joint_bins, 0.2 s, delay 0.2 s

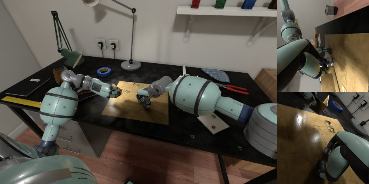R joints 82 -9 -99 63 -102 42 -168, 531 246 -1, 0 1 -100, 41 91 1, 8, tips 17 31 106, 18 63 108, 7 44 74, -10 40 66. L joints 4 32 31 113 90 -92 -110, 471 367 81, 78 -19 -60, 19 98 -6, 0, tips 17 -41 124, 18 -53 125, 6 -45 63, -10 -43 55. Torso joints 271. Camera 121 42 476, 67 38 -64, 49 -87 -1

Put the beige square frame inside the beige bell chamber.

128 128 128 128 128 128 128 13 128 128 128 128 126 128 128 128 128 128 128 128 128 128 128 128 128 128 128 1 128 128 128 128 128 128 128 128 128 128 128 128 128
